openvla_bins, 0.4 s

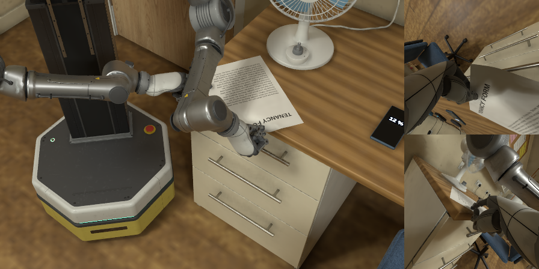R -37 -105 1433, 51 51 69, 86 -38 -35, 0, tips 27 85 102, 31 119 131, 5 44 70, -11 41 64. L 160 -8 1316, 65 -30 70, -23 -95 -20, 0, tips 17 -44 135, 18 -58 136, 7 -48 68, -11 -47 60. Camera 1764, -1 -64 -77

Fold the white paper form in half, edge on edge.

128 128 128 128 128 128 0 128 128 128 127 127 128 128 128 128 128 128 128 126 111 115 101 135 123 0 128 128 128 128 128 128 128 128 128 128 128 128
